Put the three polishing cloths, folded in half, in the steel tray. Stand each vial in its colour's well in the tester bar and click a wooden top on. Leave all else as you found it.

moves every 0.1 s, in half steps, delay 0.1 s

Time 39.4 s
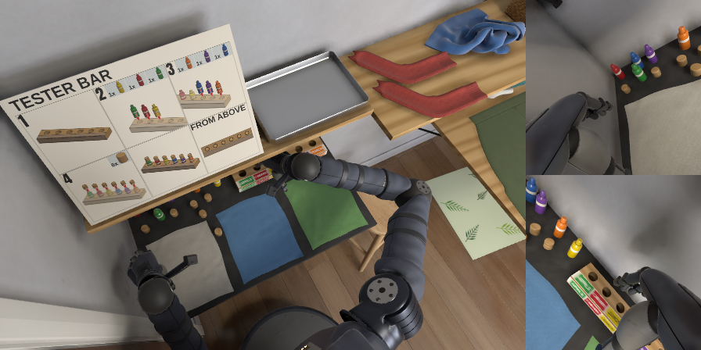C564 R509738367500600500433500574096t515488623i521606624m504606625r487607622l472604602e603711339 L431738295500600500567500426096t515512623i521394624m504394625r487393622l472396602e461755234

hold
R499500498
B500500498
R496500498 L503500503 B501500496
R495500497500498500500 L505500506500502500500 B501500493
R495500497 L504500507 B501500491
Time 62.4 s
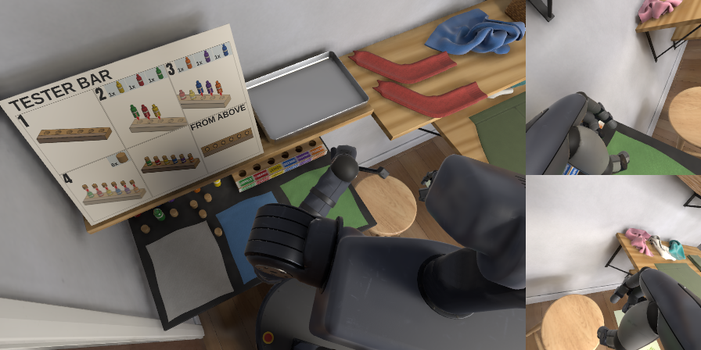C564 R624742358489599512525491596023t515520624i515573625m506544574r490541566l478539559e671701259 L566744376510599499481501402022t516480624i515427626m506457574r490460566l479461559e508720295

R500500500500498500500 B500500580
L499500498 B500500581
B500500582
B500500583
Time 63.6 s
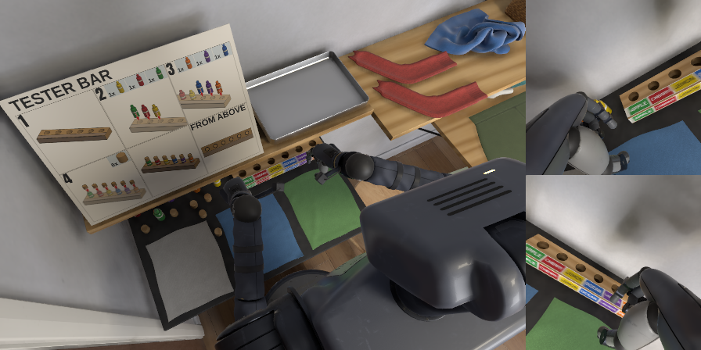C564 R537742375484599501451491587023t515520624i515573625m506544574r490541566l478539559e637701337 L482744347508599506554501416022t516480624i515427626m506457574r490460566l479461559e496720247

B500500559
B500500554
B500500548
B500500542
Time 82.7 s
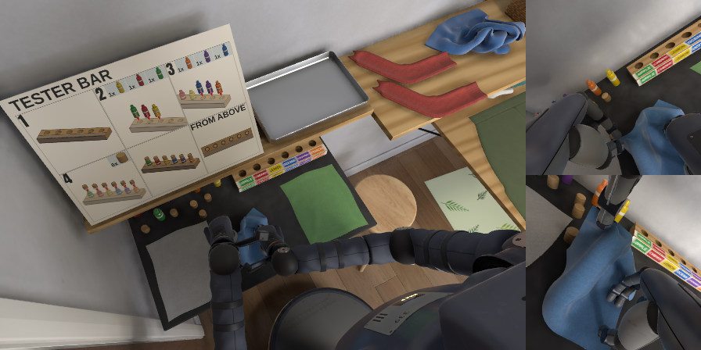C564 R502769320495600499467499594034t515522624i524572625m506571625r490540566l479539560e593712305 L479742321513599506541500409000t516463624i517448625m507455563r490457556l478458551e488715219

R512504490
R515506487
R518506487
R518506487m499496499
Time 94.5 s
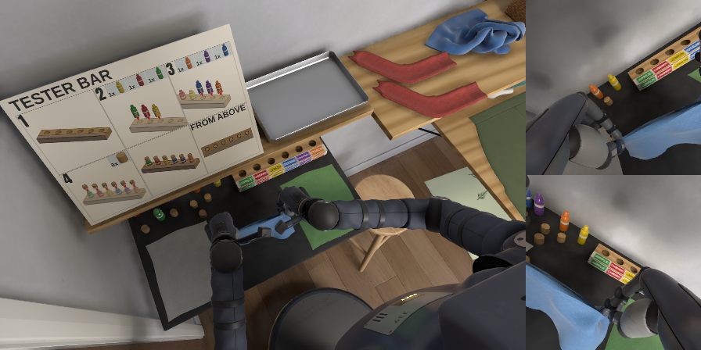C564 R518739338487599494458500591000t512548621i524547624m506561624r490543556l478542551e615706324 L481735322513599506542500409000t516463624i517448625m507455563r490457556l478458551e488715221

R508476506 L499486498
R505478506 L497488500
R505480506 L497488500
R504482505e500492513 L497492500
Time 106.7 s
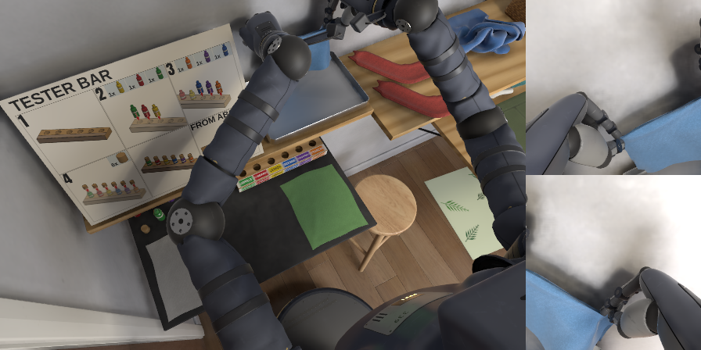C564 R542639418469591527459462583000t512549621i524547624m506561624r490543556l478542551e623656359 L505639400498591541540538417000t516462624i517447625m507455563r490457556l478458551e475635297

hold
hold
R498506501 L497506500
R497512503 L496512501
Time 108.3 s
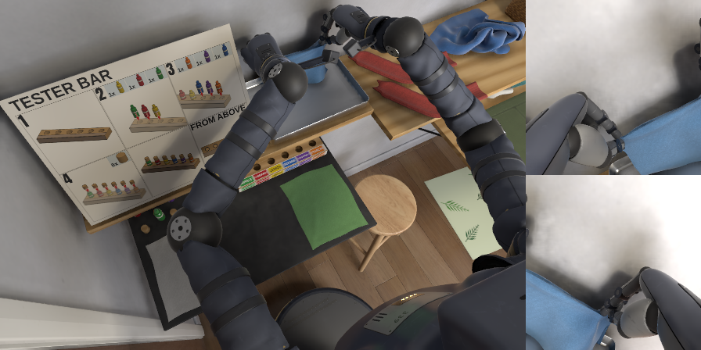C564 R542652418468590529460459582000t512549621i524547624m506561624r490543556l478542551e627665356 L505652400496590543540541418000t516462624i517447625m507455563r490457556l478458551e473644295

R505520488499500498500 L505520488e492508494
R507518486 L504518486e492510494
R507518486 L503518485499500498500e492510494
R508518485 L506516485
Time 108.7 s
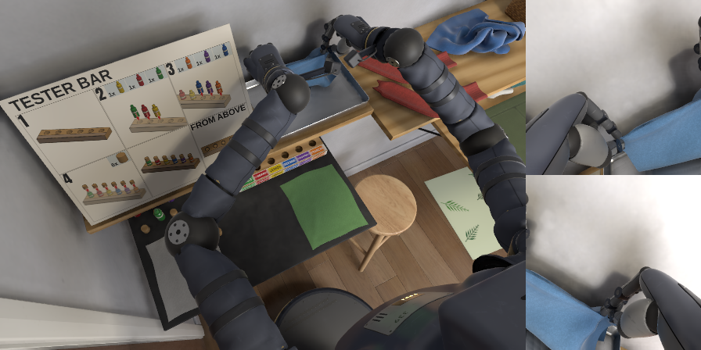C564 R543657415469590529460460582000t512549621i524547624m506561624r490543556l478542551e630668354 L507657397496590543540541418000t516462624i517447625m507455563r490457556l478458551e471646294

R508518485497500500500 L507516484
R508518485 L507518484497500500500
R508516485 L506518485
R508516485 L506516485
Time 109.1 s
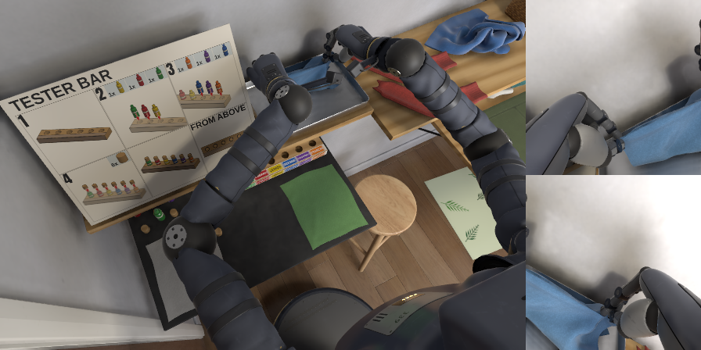C564 R545661412469591528460461583000t512549621i524547624m506561624r490543556l478542551e633670352 L508661394497591542540540418000t516462624i517447625m507455563r490457556l478458551e470649292

R508516485499500498500 L507516484
R508516485 L507516484497500500500
R508516485 L507516484
R508516485499500498500 L507516484
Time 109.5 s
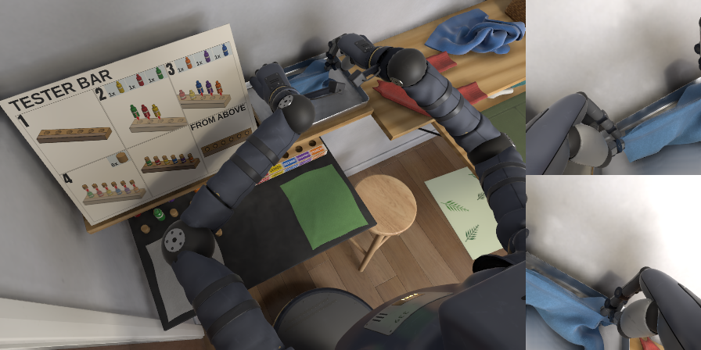C564 R547665408469591528460461583000t512549621i524547624m506561624r490543556l478542551e637673350 L510665390497591541540539417000t516462624i517447625m507455563r490457556l478458551e469652291

R508516485 L507516484499500498500
R509516482497500500500 L506516482
R509514482 L506514482497500500500
R509514482496500498500 L507514484
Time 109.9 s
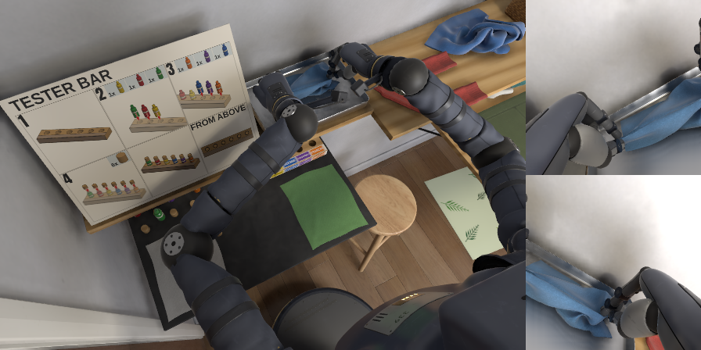C564 R548668405470591527460462583000t512549621i524547624m506561624r490543556l478542551e639674349 L512668387498591541541538417000t516462624i517447625m507455563r490457556l478458551e468654290

R510514484 L509514482496500498500
R510514484497498497500 L507514484e495498497
R509514482 L509512482496500498500e495498497
R509514482497500500500 L507512481
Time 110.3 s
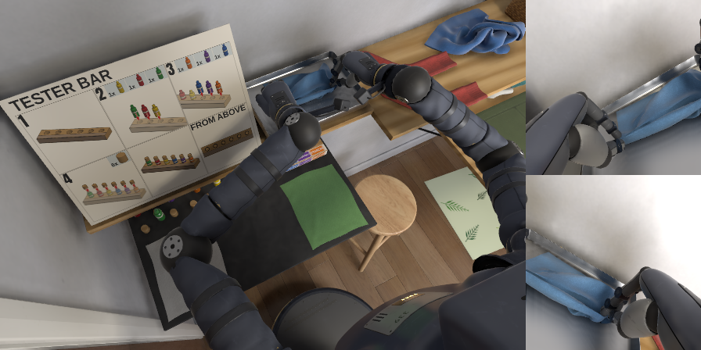C564 R550671401471592524458465584000t512549621i524547624m506561624r490543556l478542551e642676347 L514672383499592538541535416000t516462624i517447625m507455563r490457556l478458551e467655289

R508512485 L506510482
R508510485 L506510485
R507508489 L504508489
R505506493 L504506492
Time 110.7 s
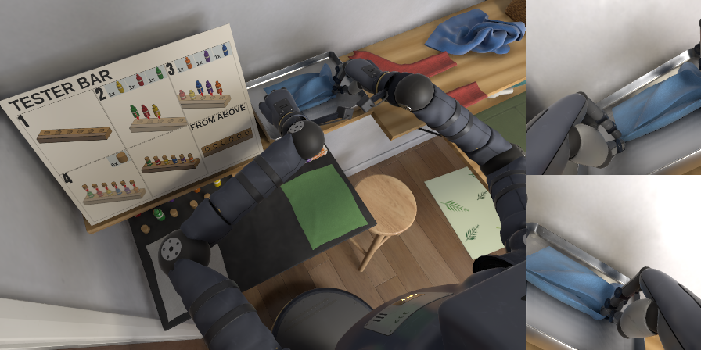C564 R552674397471593524459465584000t512549621i524547624m506561624r490543556l478542551e644677345 L515674379499593537541534416000t516462624i517447625m507455563r490457556l478458551e466657288

R502504496
R502502499
hold
hold
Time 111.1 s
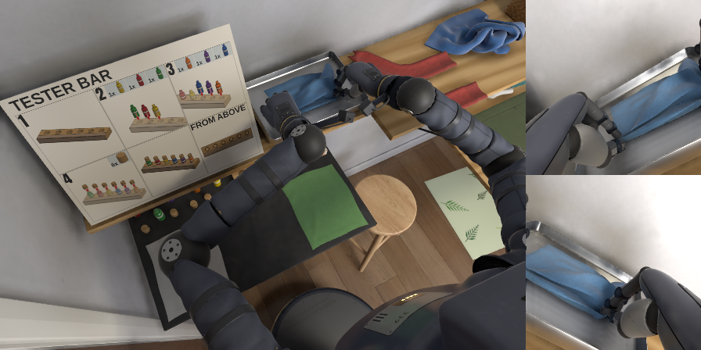C564 R552674396471593524459465584000t512548621i524547625m506561624r490543556l478542551e645677345 L516674378499593537541534416000t516462624i517447625m507455563r490457556l478458551e466657288

Rt507524486i494486493m500486493r500500501l500500501 Lt503467483i506533481m500500501r499500501
Rt505507496i498499498m500494497r500499504l501499503 Lt501484493i502515492m500502503r499500503l501502502
Rt504486502i500514501m500503500r500498508l501498507 Lt499504499i499494499m500501507r500502508l501502506
Rt503478503i500519500m500506501r500499506l500499504 Lt499512500i499486500r500501506l501502507
Rt504476504i499518500m500507502r500500502l500499502 Lt499514501i499485500m500500504r500501503l500501505
Rt501487502i499510500m500504501r500500502l500500502 L502500499t499513502i499490501m499500502r500500502
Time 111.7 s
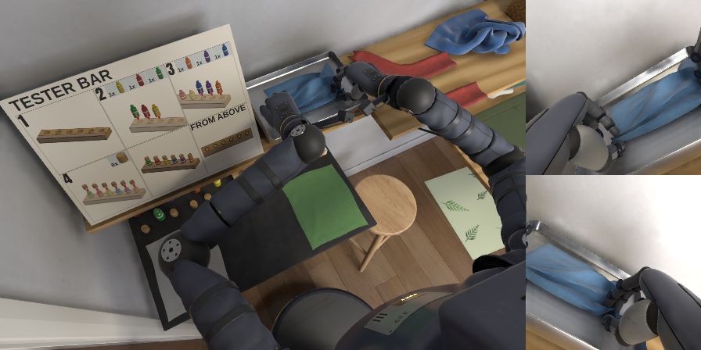C564 R553674396471593524459465584018t515533623i524565625m506567625r490541563l478540556e645677345 L515674378499593537541535416007t516468623i516435625m507456570r490459563l479461558e466657288

Rt500490501i500503500 Lt499512502i499497501m499500502r500500502l500500501
Rt500491501r500500502 Lt499511502m500500502r500500502
Rt500491501i500499500r500500502l500500501 Lt499511502i500501500m500500502
Rt500491502 Lt499511502m500500502r500501501
Rt499491502r500499501 Lt499511502m500500502
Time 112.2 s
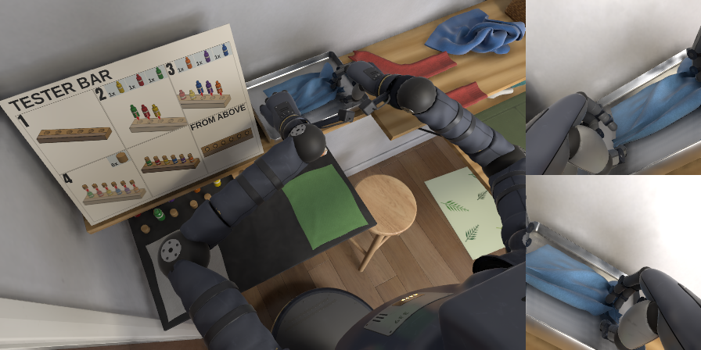C564 R553674396471593524459465584024t516529623i524568625m506568625r490541566l478540559e645677345 L515673378499593538541535416012t515471624i515432626m506456572r490459565l478461559e466657288

Rt499491502l501499501 Lt499511502
Rt499491502 Lt499511502m500500501
Rt499491502 Lt499511501
Rt499491502
Rt499490502 Lt498512501
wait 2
R500502500t498490501 L502502499t498511502
R502496499 L500494497
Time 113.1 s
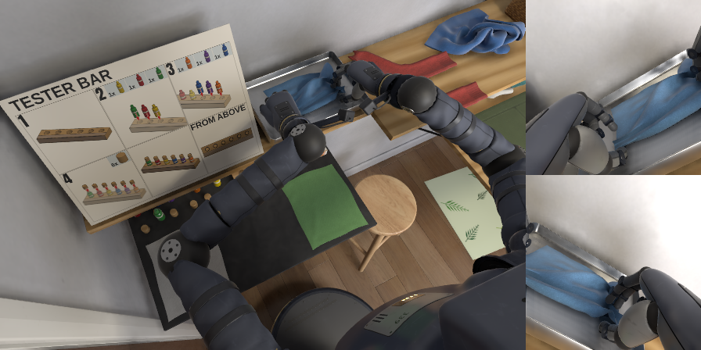C564 R553673396471593524459465584025t516527625i524567625m506568625r490540566l479539560e645677345 L515673378499593538541535416014t515474624i515432625m506457574r490460566l478461559e466657288

R503486497t498491501 L500484497
R503476497t499495500e502482509 L499476496t499505501
R505470496t501504499 L499472493t501496500
R508472494t501508499 L502472490t501491499
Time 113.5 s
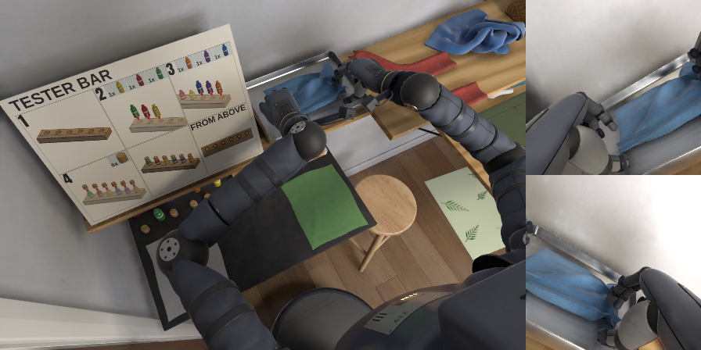C564 R554669396471593524459466584035t514518626i524567625m506568625r490540566l479539560e646674347 L515669377499593537541534416024t514484626i515432625m506457574r490460566l478461559e465654288

R506472492t501507499 L502472490
R506472492 L502472490t501495499
R508474494 L501474489
R508474494t500501500 L501474489
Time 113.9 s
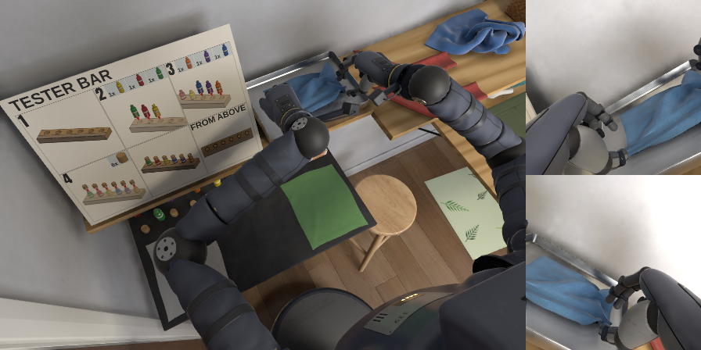C564 R555664395471593524459466584027t515525624i524567625m506568625r490540566l479539560e646672348 L515664375499593537541534416016t515475625i515432625m506457574r490460566l478461559e465652288

R508474494 L499474490
R506478492 L501478492
R505484496 L500484494
R503488497 L502488496e498486501
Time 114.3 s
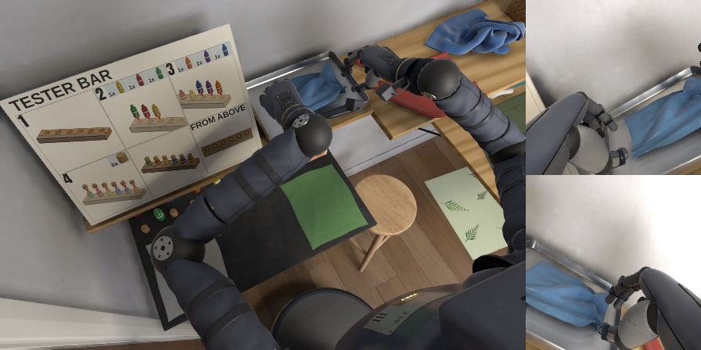C564 R557658393471593524459466584027t515526624i524567625m506568625r490540566l479539560e646669349 L516658373499593537541534416015t515474625i515432625m506457574r490460566l478461559e465650288

hold
L499498498
hold
hold
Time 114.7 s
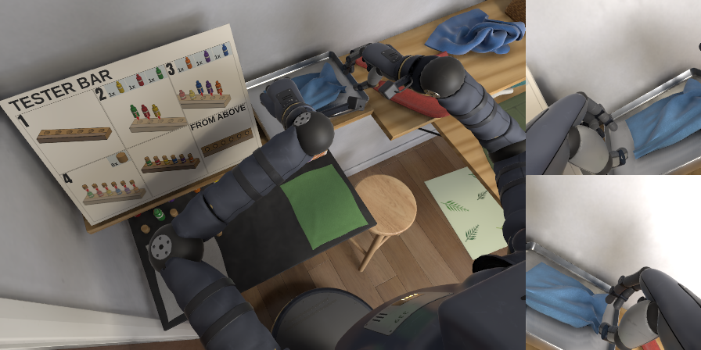C564 R557657393471593523459466584027t515526624i524567625m506568625r490540566l479539560e646669349 L516657373499593537541534416015t515474625i515432625m506457574r490460566l478461559e464648288

Ri500500501
Rt500496501i500506502m500496498
Rt500485502i498518503m499484486
Rt500472501i495528501m499477469
Rt500469498i495529497m500482457
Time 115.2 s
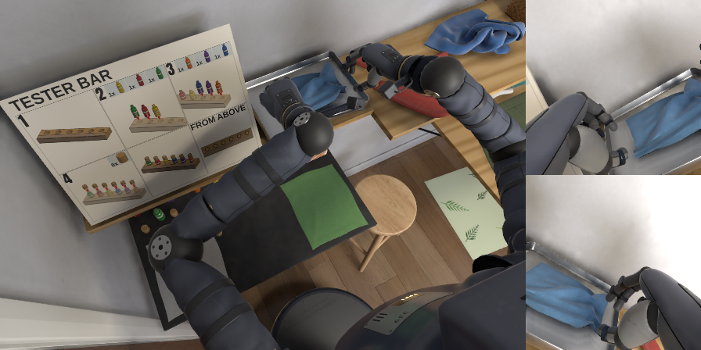C564 R557657393471593523459466584037t515516626i522581628m505555615r490540566l479539560e646669349 L516657373499593537541534416015t515474625i515432625m506457574r490460566l478461559e464648288

Rt500477496i494519495m501493467
Rm501499486
Rm501500495
Rm500500497
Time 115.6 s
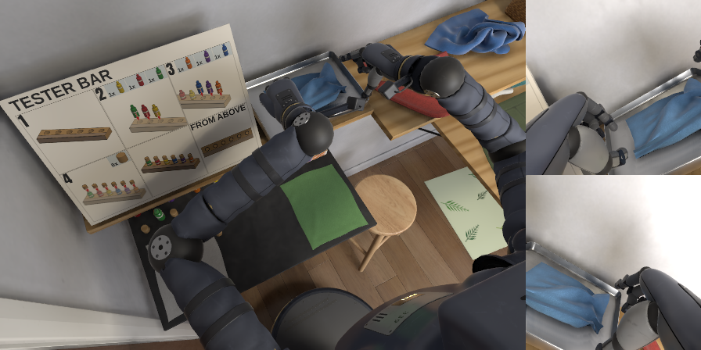C564 R557657393471593523459466584069t515488623i516602625m506543577r490540566l479539560e646669349 L516657373499593537541534416015t515474625i515432625m506457574r490460566l478461559e464648288

hold
Rt500509502i499496501 Lt500501500
R498502501499500498500t500517502i499488501 L501502502499500498500
R498504504497500497500i500490500 L501504504496500498500
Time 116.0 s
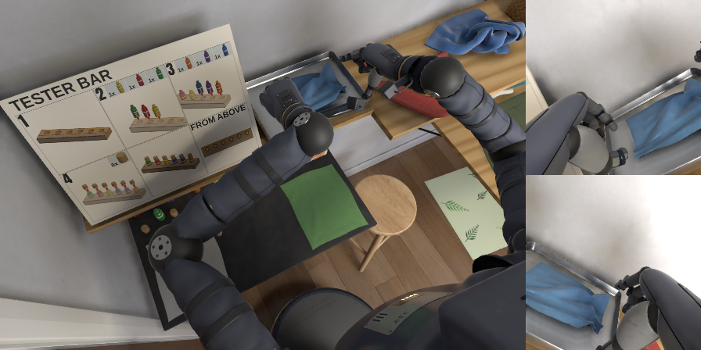C564 R557657393471593523459466584063t515493624i515598626m506543574r490540566l479539560e645668349 L516657373499593537541534416015t515475625i515432625m506457574r490460566l478461559e464648288

R498506507495500497500t500510500i500493499 L500506506495500497500
R496508508493500495500t500509499i500493499 L498506507493500495500
R495508509492500494500t500510500i500489500 L498508510492500496500
R495508509493500495500t500511500i500489500 L499508508492500496500
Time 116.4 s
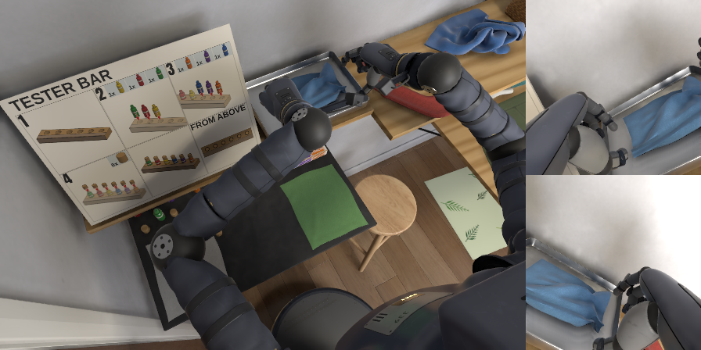C564 R556659394474595519457471586040t515509624i515586625m506543574r490540566l479539560e643668351 L516658374502595533542529414016t515475625i515432625m506457574r490460566l478461559e466648289

R496508508493500495500t500510500i500488500 L498508507492500496500
R496508508493502495500t500509500i500493500 L498510507492500496500
R496508508493502495500t500507500i500494500 L499508508495500497500
R496508508493500495500t500502500i500496500 L499508508493500495500
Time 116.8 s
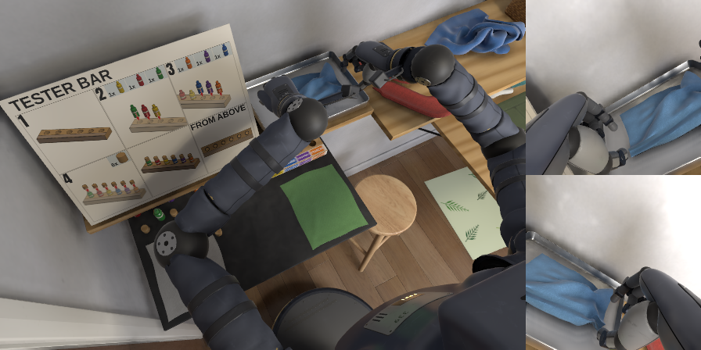C564 R556661396478596514457477587022t515521625i515573626m506543574r490540566l479539560e640667352 L515661376504596527543522412016t515475625i515432625m506457574r490460566l478461559e467648291

R496508508493500495500 L499508508492500496500
R496508508493500495500t501505499i501493499m500501499r500500499l500501499 L499508508492500496500
R496508508493500495500t500502500i500499500m500501500r500501500l500501500 L499508508492500496500
R496508508493500495500 L500508506492500496500
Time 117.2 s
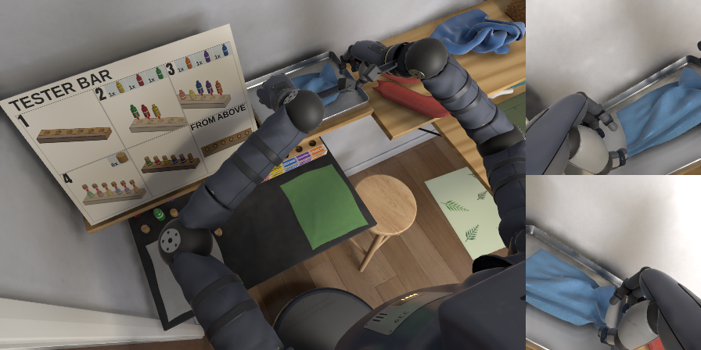C564 R555662398481598509456483588018t515523624i515569625m506543574r490540566l479539560e638666353 L515662377507597521543516411016t515475625i515432625m506457574r490460566l478461559e468648292

R496510508493500495500m500500501 L500510506495500497500
R495510507493500495500 L500510506495500497500
R497510505493500495500r500499500l500499500 L500510506495500497500
R498510504495500497500 L498510504495500497500
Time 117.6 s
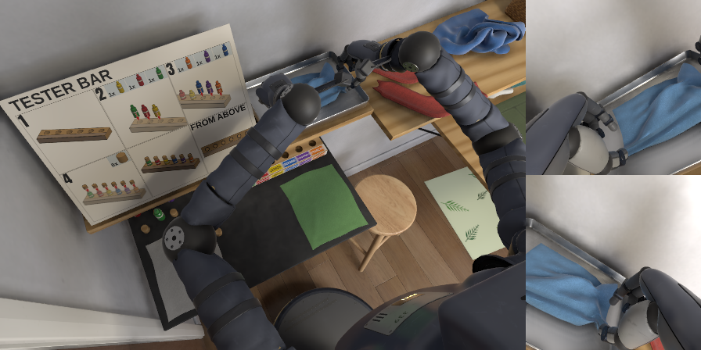C564 R554665400485599503456490589017t515524625i515569626m506544574r490541566l479540560e635665354 L515665379510598515544510411016t515475625i515432625m506457574r490460566l478461559e470649293

R500512503495500497500 L500512503495500497500
R498512501495500497500 L501512502495500497500
R498512501496500495500 L501512502494500500500
R500512503496500495500 L500512503494500500500
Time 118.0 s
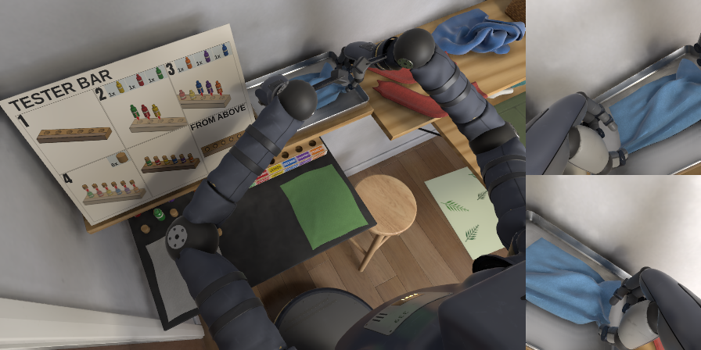C564 R554667400487599499456495589017t515524625i515569626m506544574r490540566l479539560e634666354 L516667379512599512544505410016t515475625i515432625m506457574r490460566l478461559e471649293

R500510503496502498500 L500512503495500497500
R500510503496502498500 L500510503
R500508500497500497500 L500508500497500500500
R499504498 L500506500497500500500
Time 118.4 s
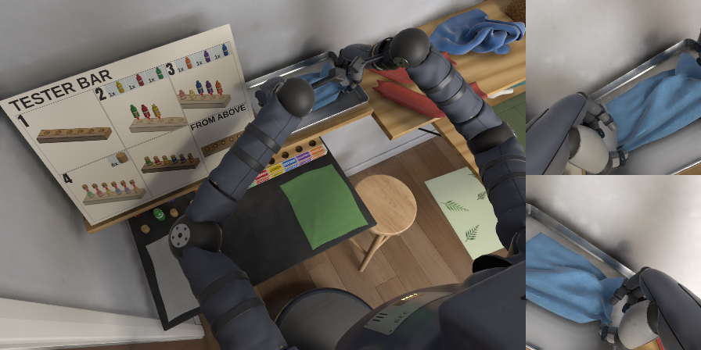C564 R554670401490599496456499590017t515524625i515569626m506544574r490540566l479539560e633666354 L516670380513599508544501410016t515475625i515432625m506457574r490460566l478461559e472650294

hold
hold
R500500500
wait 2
R503502497 L502502499
R503504495 L505504496
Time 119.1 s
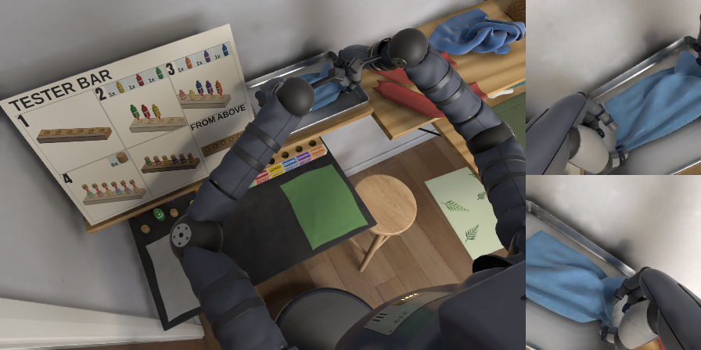C564 R554671401491599496456499590017t515524625i515569626m506544574r490540566l479539560e633666354 L516671380514599507544500410016t515475625i515432625m506457574r490460566l478461559e472650294

R505504493 L508506494
R506506492 L506506492
R505510493 L503508495
R500512497 L502512499
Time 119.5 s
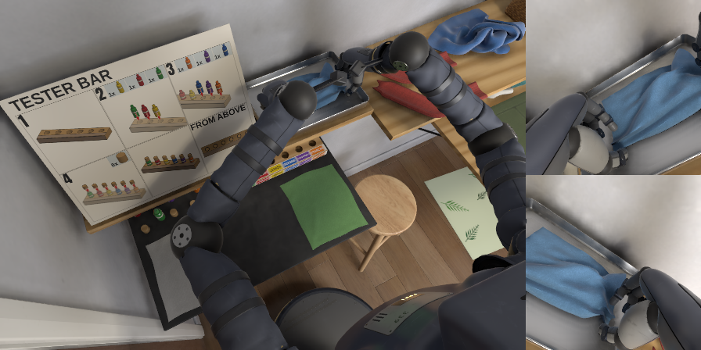C564 R555672399491599496456499590017t515524625i515569626m506544574r490540566l479539560e634667353 L517672379513599507544500410016t515475625i515432625m506457574r490460566l478461559e472652294

R500514500 L500514500
R500514500 L500512500
R500510500 L500510500
L500508500i500499500
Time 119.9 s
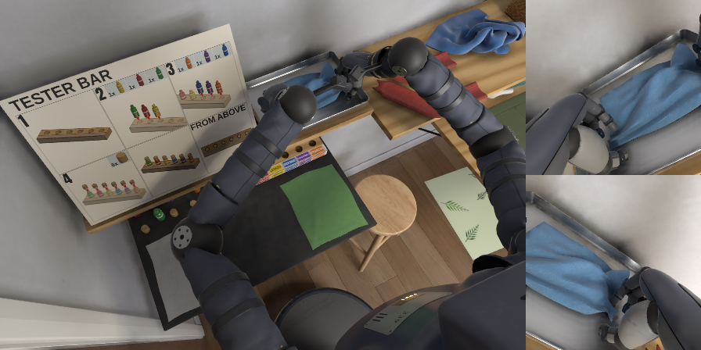C564 R555675399490599496456499590017t515524625i515569626m506544574r490540566l479539560e635668353 L517674379513599507544501410015t515475625i515433625m506457574r490460566l478461559e472653293

R500506500497500500500 L500508500499500498500
hold
hold
Rt500506500i500494500 Lt500494499i500504500
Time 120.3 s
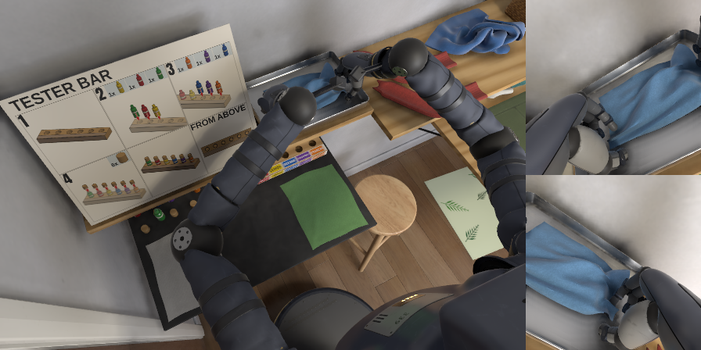C564 R555675399490599496456499590017t515524625i515569626m506544574r490540566l479539560e635668353 L517675379514599508544501410016t515475625i515432625m506457574r490460566l478461559e472653293

hold
Rt500506500i500494500 Lt500495500i500504500
Rt500505500i500494500 Lt500497500i500504500
Rt500505500i500494500 Lt500497500i500504500
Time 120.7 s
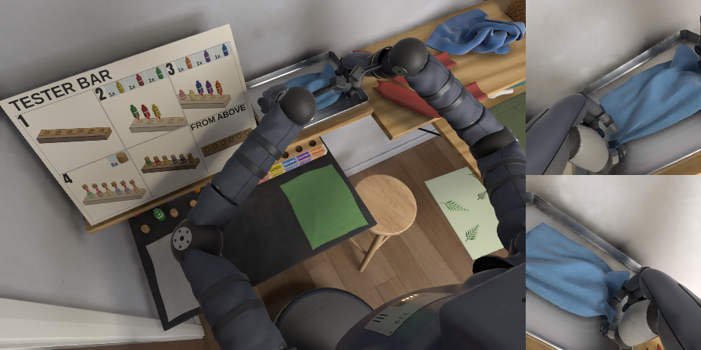C564 R555675399490599496456499590008t515531625i515564626m506544574r490540566l479539560e635668353 L517675379514599508544501410008t515470624i516436625m506457574r490460566l478461559e472653293

Rt500505500i501494500 Lt500496500i500504500
Rt500505500i501494500 Li500504500
Rt500506500i501494500 Lt500496500i500504500
Rt500506499i501494499 Lt500496500i500504500
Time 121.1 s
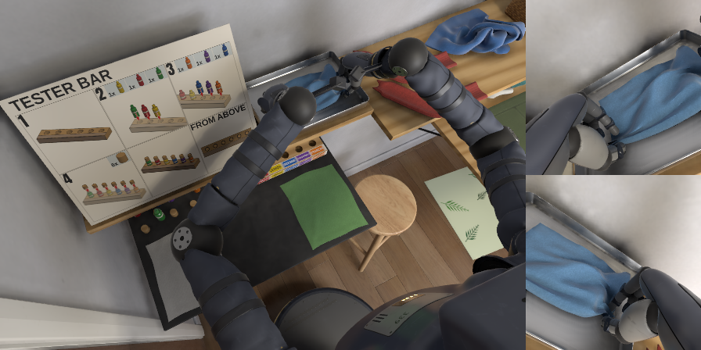C564 R555675399490599496456499590000t515536625i516557626m506544574r490540566l479539560e635668353 L517675379514599508544501410002t515466624i516441625m506457574r490460566l478461559e472653293

Rt500507500i501493499 Lt500496500i501504500
R500508500t500507499i500494498 Lt500496500i501504500
Ri500497499 Lt500495500i501504500
Rt501510497i501491497m500500499r500500499l500500499 Lt500495500i500505500
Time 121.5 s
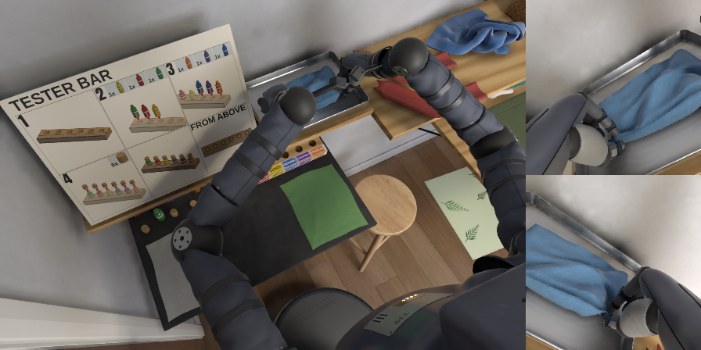C564 R555675399490599496456499590000t514539626i516555626m506544574r490540566l479539560e635668353 L517675379514599508544501410000t515462625i517444626m506457574r490460566l478461559e472653293

Rt502514495i503485495m500500497r500500497l501500498 Lt500493500i500501500
Rt502518493i503481493l501501497 Lt500492499
Rm500500497r500500497 Lt500494498i501507498
R498508501m500500497r500500497l501500497 Lt501490496i502514496m500500498r500500498l500500499
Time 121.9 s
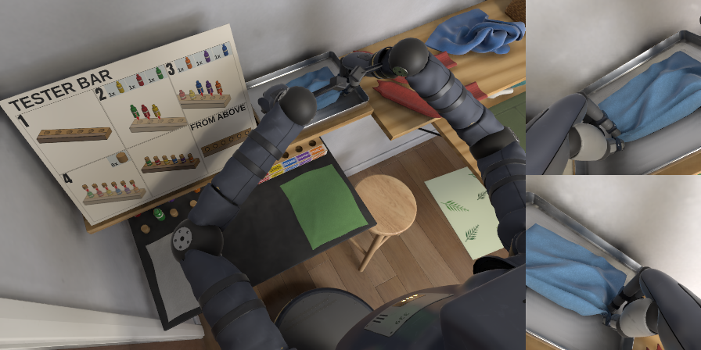C564 R555675399490599496456499590000t514539625i516554626m506544571r490540564l479539557e635668353 L517674378514599508544501410000t515459626i516443627m506456574r490460566l478461559e472653293

Rm500500497r500500497l500500498 Lt502484494i503519494m500500497r500500497l501500497
Rm500500497r500500497l500500498 Lt502482493i503519493m500500497r500500497
Rm500500497r500500497l500500498 Lm500500497r500500497l501499497
Rm500500497l500501498 Li502518493m500500497r500500497
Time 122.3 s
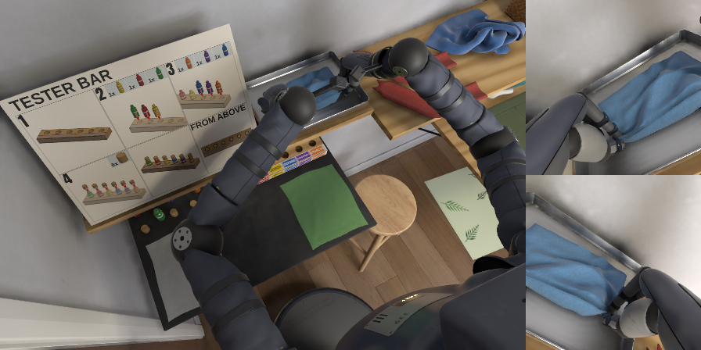C564 R555675399490599496456499590000t514539625i516554626m506544568r490540560l479539555e635668353 L517674379514599508544501410000t515461626i517446626m506456571r490460563l479461557e472653293

Rm500500497r500501498l500501498 L498508501m500500497r500500497l500500498
Rm500500497 Lm500500497r500499497l500500498
Rm500501498r500501498l500501499 Lm500500497l500499498
Rr499501499l500501499 Lm500500497r500499497l500499498
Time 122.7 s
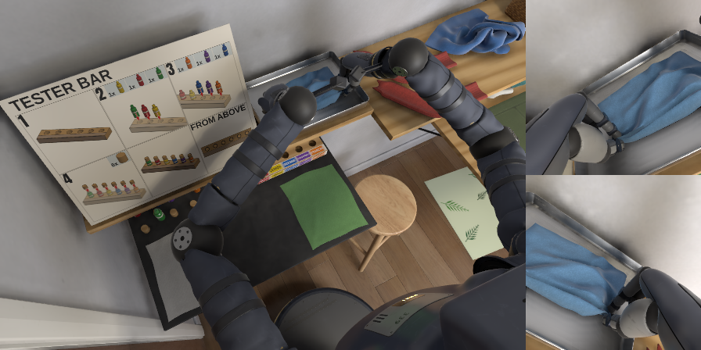C564 R555675399490599496456499590000t514539625i516554626m506544564r491540558l479540552e635668353 L517674379514599508544501410000t515461625i516446626m506456567r490460560l479460554e472653293

Lm500500497l500499498
Rr500501499l500501499 Lm500499498r500499498
Rr500502499 Lm500499498l500499499
Lr500498499
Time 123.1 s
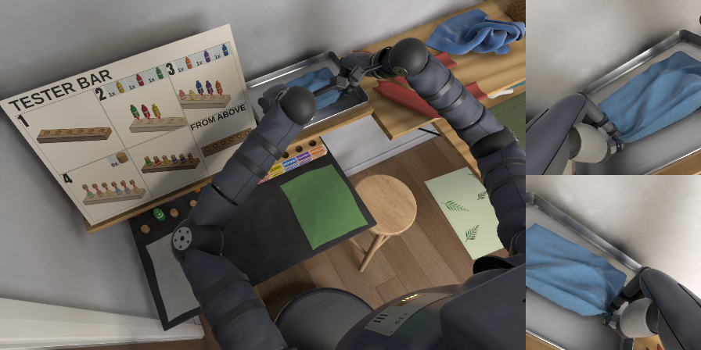C564 R555675399490599496456499590000t514539625i516554626m506545563r490543556l478542551e635668353 L517674379514599508544501410000t515461625i516446626m506455563r490457556l478458551e472653293

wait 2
R498504501 L498504501
R498500501 L497502503
R500496503 L497496503
R501490502 L498490501
